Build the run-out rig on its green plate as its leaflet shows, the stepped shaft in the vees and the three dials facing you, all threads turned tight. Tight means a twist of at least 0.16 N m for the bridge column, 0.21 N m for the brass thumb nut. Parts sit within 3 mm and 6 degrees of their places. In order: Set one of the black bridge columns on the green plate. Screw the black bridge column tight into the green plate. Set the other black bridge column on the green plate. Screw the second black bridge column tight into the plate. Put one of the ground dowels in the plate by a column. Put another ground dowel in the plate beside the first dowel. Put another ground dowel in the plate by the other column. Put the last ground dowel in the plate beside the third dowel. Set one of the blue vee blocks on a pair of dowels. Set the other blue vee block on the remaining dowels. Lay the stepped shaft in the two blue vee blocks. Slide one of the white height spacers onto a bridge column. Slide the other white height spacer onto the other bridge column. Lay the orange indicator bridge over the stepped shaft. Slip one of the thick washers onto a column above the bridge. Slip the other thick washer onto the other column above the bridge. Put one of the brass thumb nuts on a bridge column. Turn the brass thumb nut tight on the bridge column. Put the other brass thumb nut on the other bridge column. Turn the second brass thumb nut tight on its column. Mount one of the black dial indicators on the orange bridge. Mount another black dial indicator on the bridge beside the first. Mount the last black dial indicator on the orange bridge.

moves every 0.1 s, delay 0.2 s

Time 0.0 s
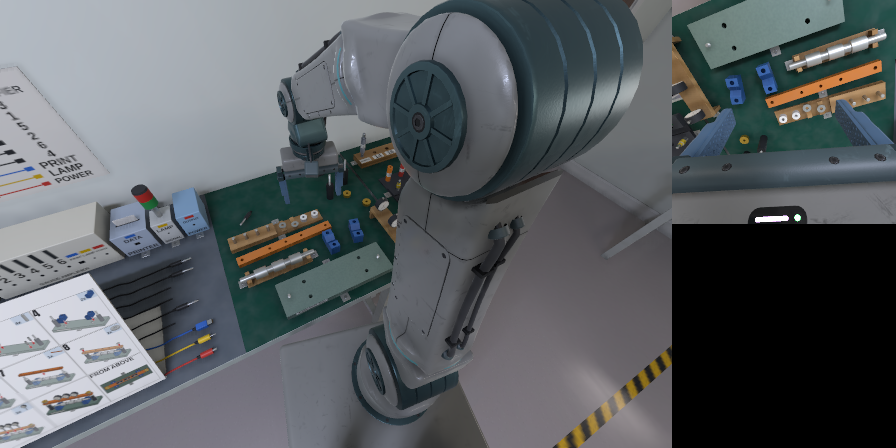C552 R492611359500600499403500476110e528518287 E487552

hold
E509500
E532498
E564496
E597494
E624493
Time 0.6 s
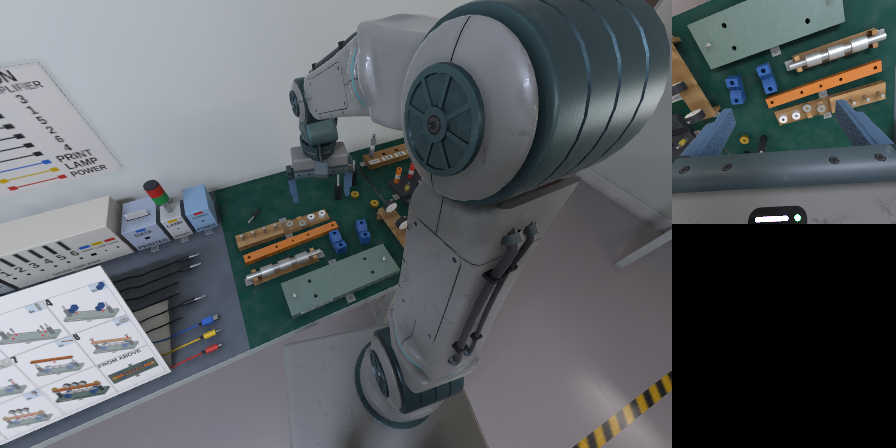C552 R497611359500600499402500480110e530518286 E489552

E639493
E640493
E627493
E601494
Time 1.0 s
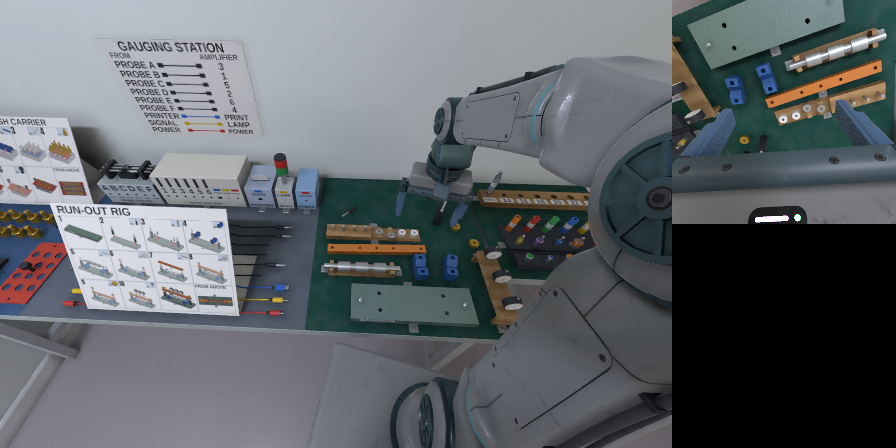C550 R557612349500600499404500527110e553518268 E516550

E566496
hold
hold
hold
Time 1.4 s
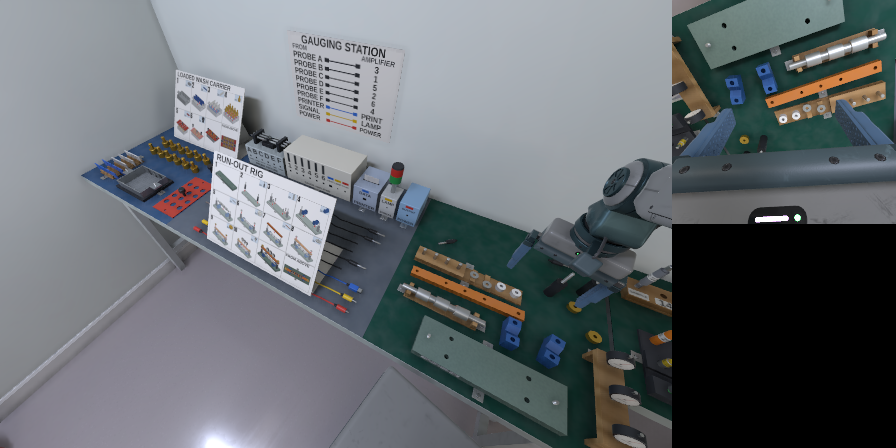C549 R606613312500600500426500568110e566519242 E543549

hold
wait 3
E489501
E464502
E430504
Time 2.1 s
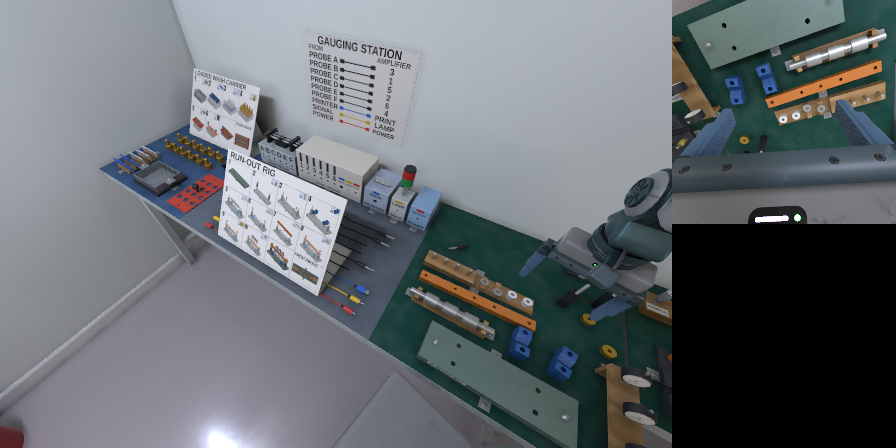C549 R610613307500600500430500571110e566519239 E546549

E397506
E374507
E364507
E369507
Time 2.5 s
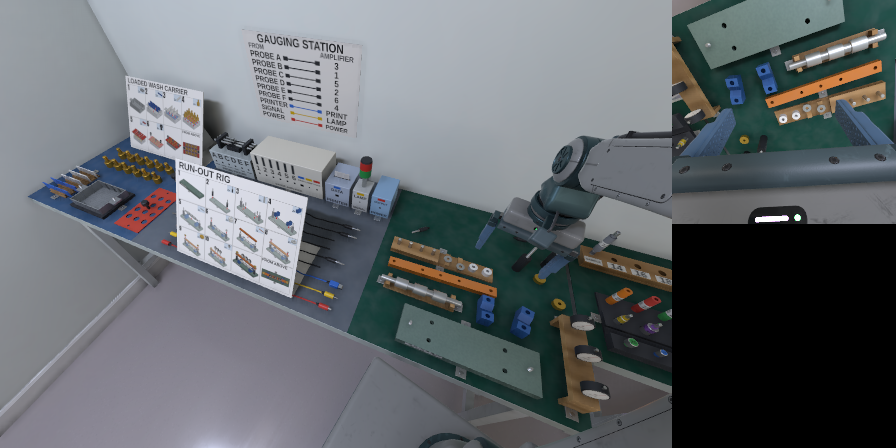C549 R588612329500600500415500553110e562518253 E532549

E388506
E421504
hold
hold
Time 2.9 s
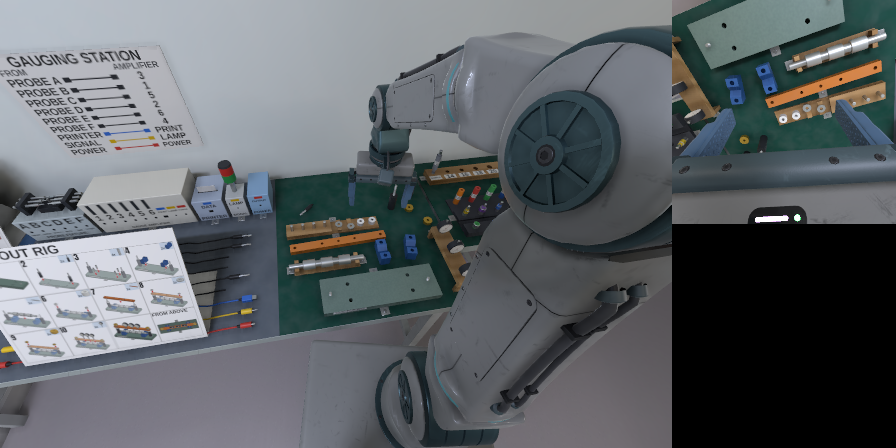C551 R530612357500600499400500506110e544518277 E504551

hold
hold
hold
hold
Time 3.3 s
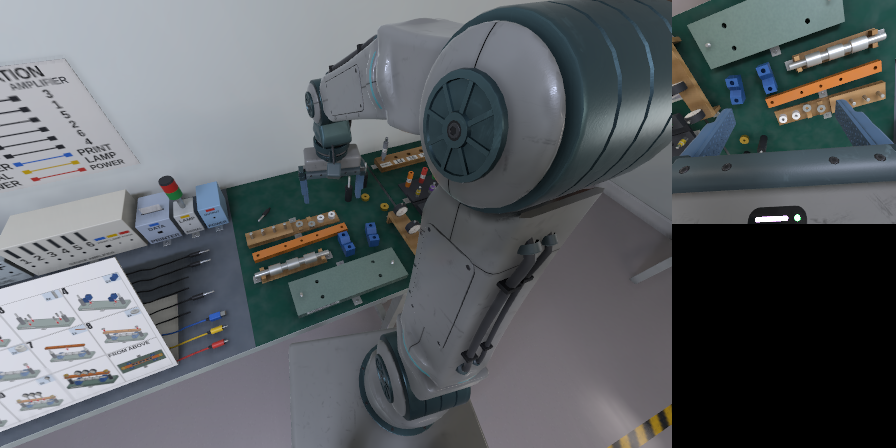C552 R503612359500600499401500485110e533518284 E492552

hold
R500498500
R500492500e500492500
R500484500e500483500
R500477500e500478500
R500475500e500478499
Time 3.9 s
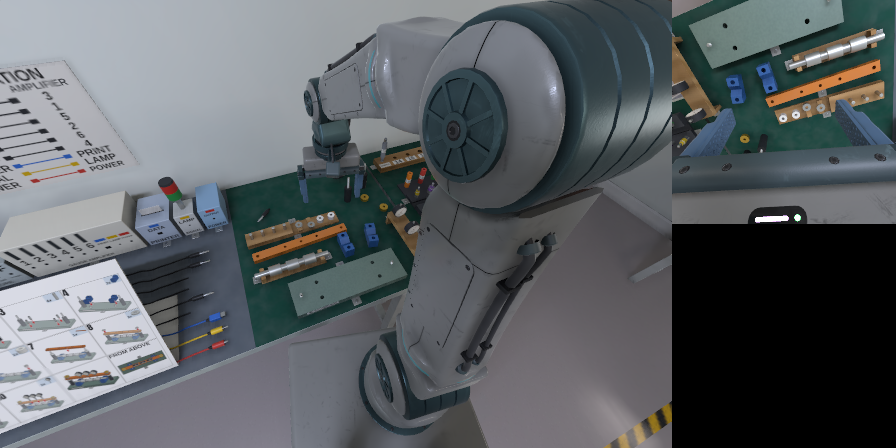C552 R503611359500600499401500485110e533519284 E491552

R500476500e500479499
R500480500e500479500
R501488500e500482502
hold
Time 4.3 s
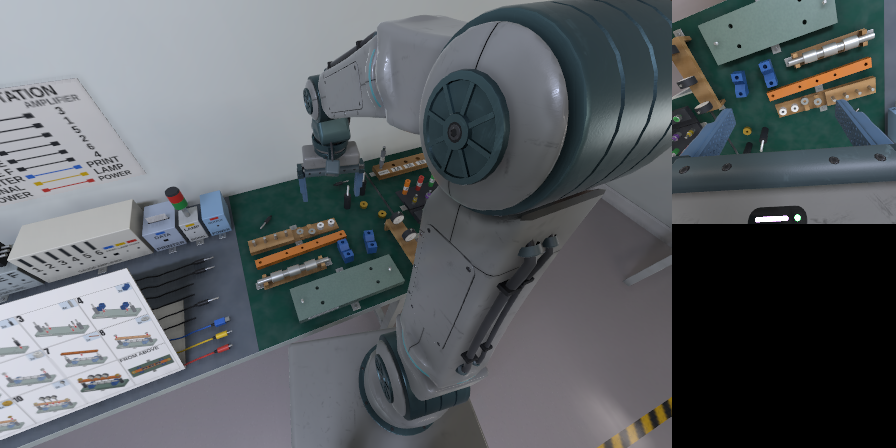C552 R503610359500600500401500485110e533519284 E491552

R500500500
hold
hold
hold
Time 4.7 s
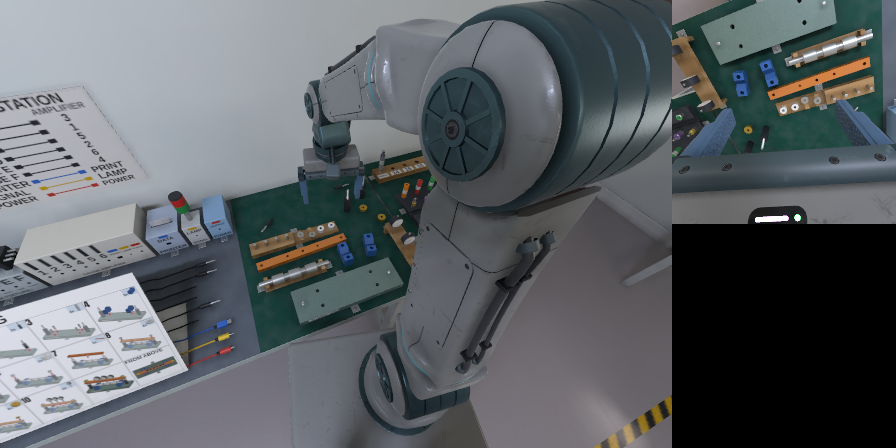C552 R503612359500600499401500485110e533518285 E491552

R504505511500493500500
R508512523500485500460
R514521538500475500460
R518527548500468500460
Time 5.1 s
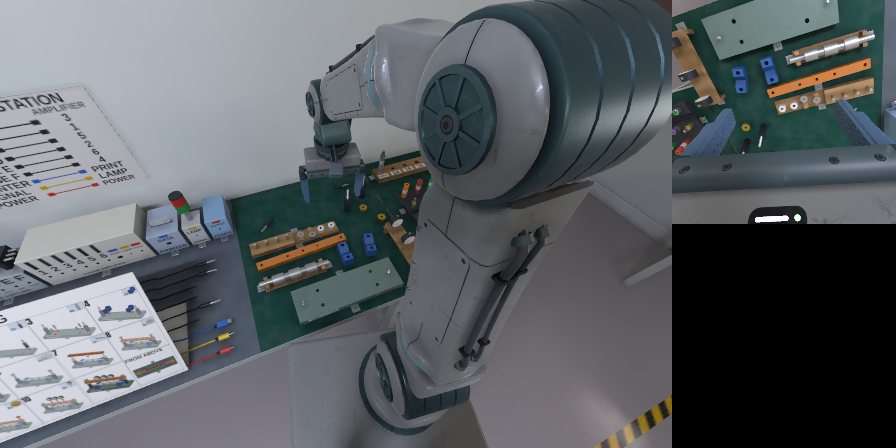C551 R504613363500600500403500478108e533518286 E491552

R520530554500465500480
R520531557501463500500
R520531557501462500500
R520531556501462500500
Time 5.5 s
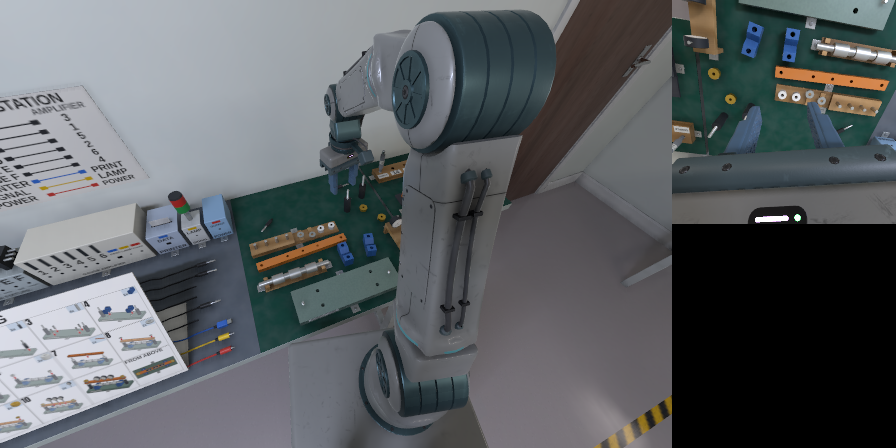C552 R512625383500600499423499436049e532524305 E491552

R520531557501462500500
R520531557501463500500
R520531557501463500500
R520531557501463500500
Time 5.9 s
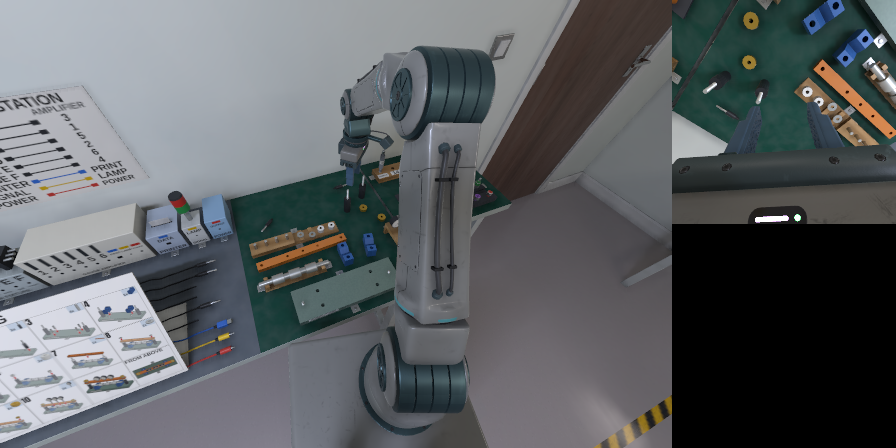C552 R519636404500600499463499407049e536537328 E491552

R519531553501465500500
R516529546501469500500
R511525532501479500500
R506520518501488500500
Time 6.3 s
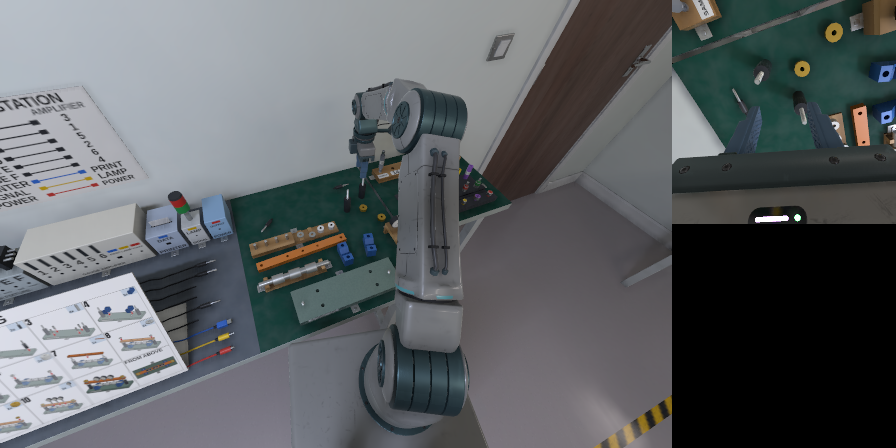C552 R529651430500600499522499402049e543558348 E491552

R502511508
hold
R499499501500500500500
R499499500
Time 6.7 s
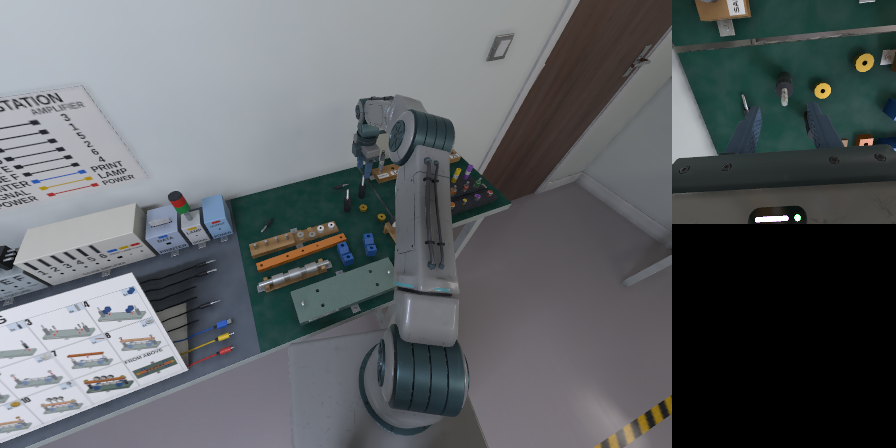C552 R531658437500600499537500407049e544571355 E491552

hold
R500501499
R502507499
R503514499501500500500
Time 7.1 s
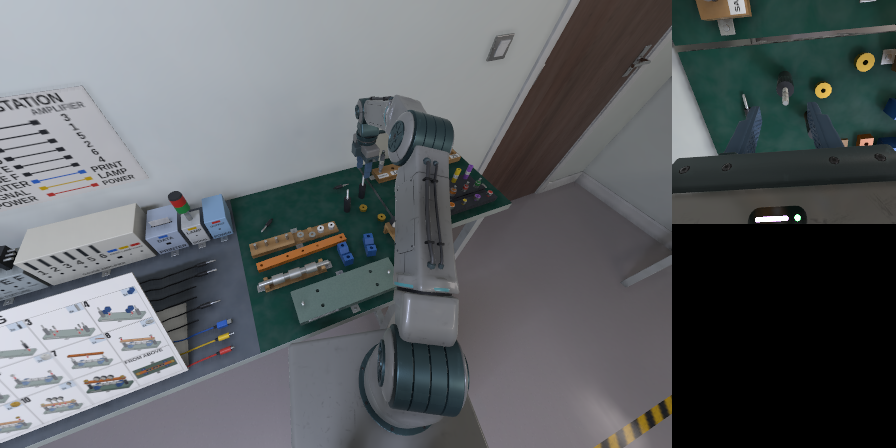C552 R531658437500600499537499407049e544571355 E491552

R502521500
R500524500
R499526500
R500526500
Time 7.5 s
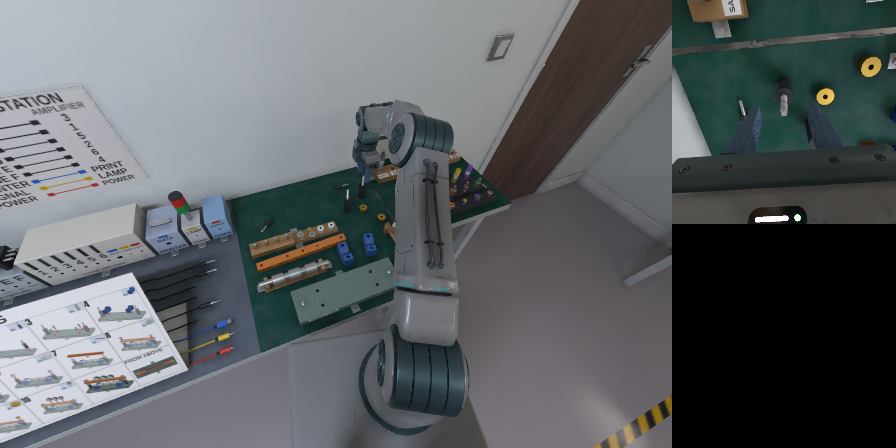C552 R532664437500600500537500407049e545573356 E491552

R500525499
R500523500
R500519500
R500514500
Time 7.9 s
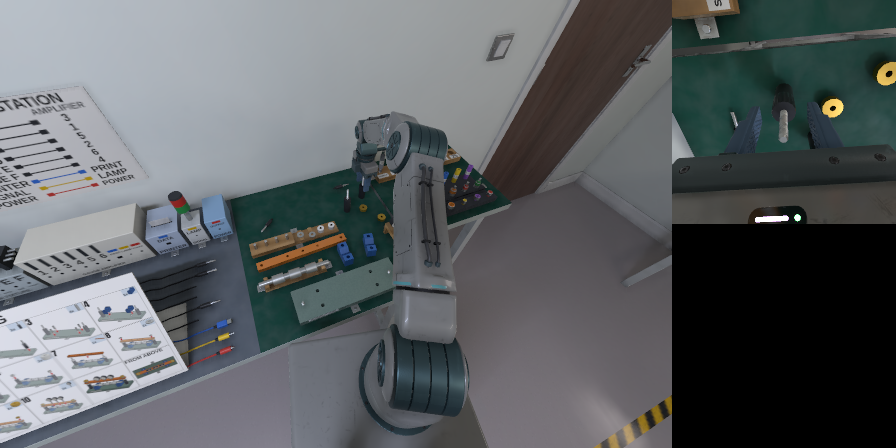C552 R532675437500600500537500407049e544579358 E491552

R500508499
R500502500500500500460
R500499500500500500460
R500499500500500500460
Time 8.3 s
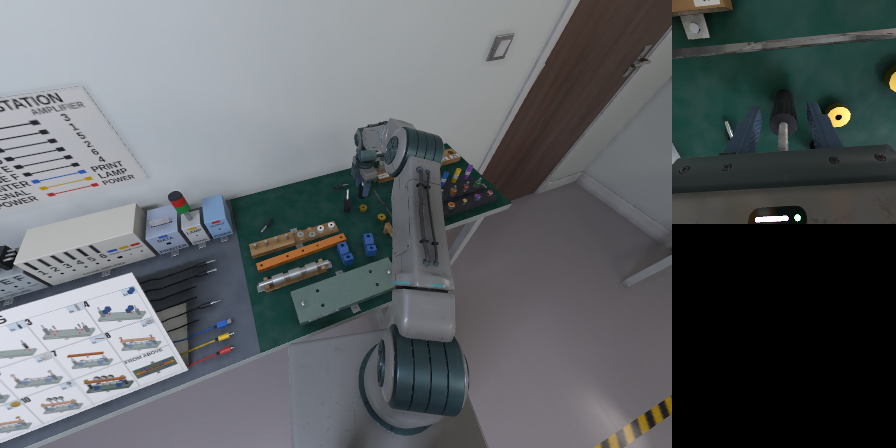C552 R532681437500600500537500407049e544582360 E491552

R500500500500500500474
R500498499
R500488498500499500500
R501476494500497500500
R504464481500490500500
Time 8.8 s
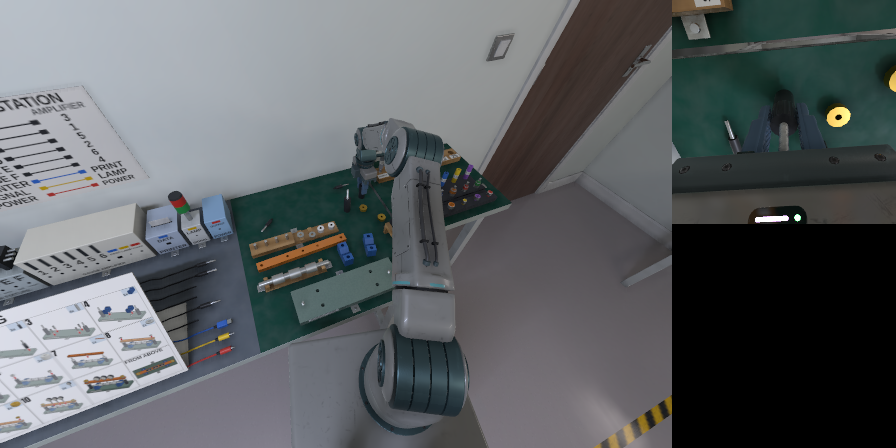C552 R532681437500600500537500407026e544582360 E491552

R507459465500482500500
R509463451500475500500
R510473443500471500500
R511483438499468501500
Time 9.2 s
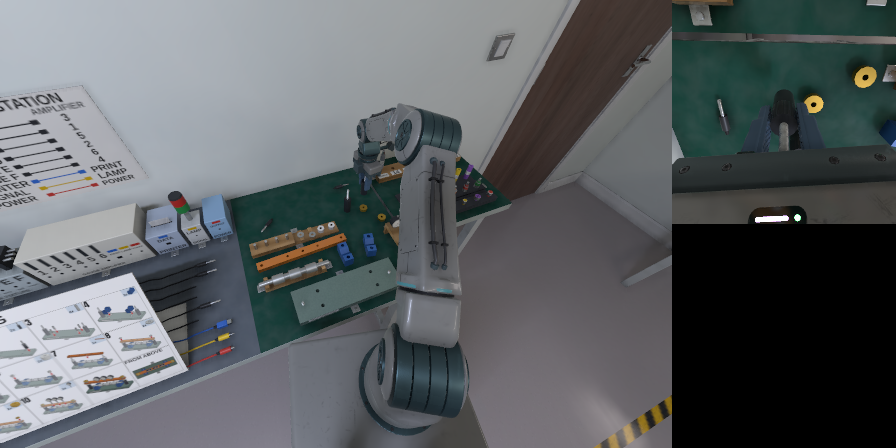C552 R533668429500600500550500413026e548567353 E491552

R512488436499467500500
R512492435499467500500
R510495435499467500500
R511497435499466500500
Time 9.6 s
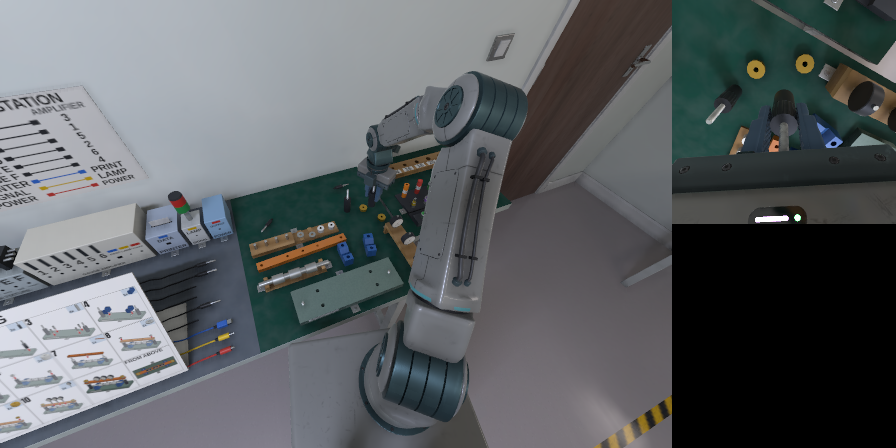C552 R538660404500600500583500444026e557547337 E491552

R512497435500466500500
R511500435500467501500
R510504436499468501500e517486466
R509513444499471500500e525497478
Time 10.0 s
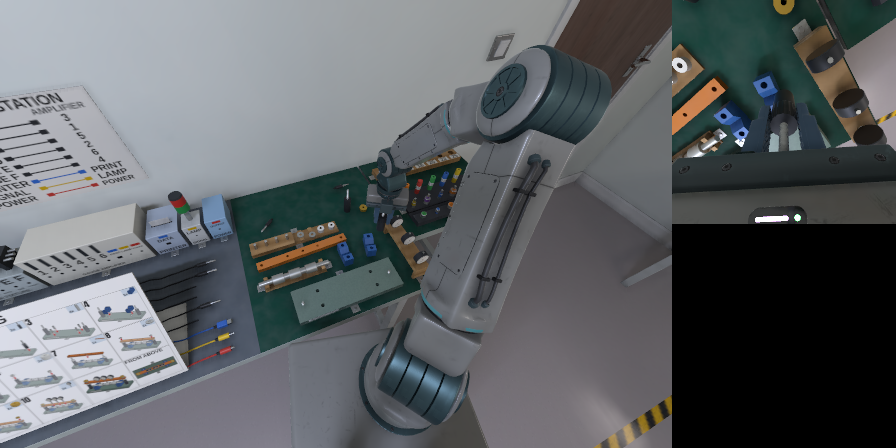C552 R543659376500600500600500491026e563535320 E491552

R508521454499476500500e527506491
R504523472499485501500e518510504
R501520487500493501500e507510511
R500512496
